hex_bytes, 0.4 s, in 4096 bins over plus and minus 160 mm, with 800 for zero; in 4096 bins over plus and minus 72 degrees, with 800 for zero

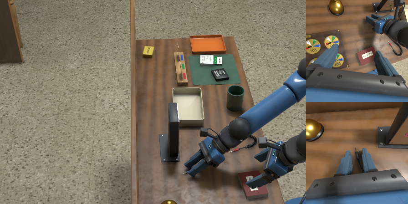R 110 1275 1143, -74 64 -20, -26 0 96, 29. L 293 1109 982, -50 81 30, 37 -11 92, 94. Camera 1293, -1 65 76, 100 2 0

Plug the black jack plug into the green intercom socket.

7F67FF8097FE8067FEFFF8007FF800800800800000
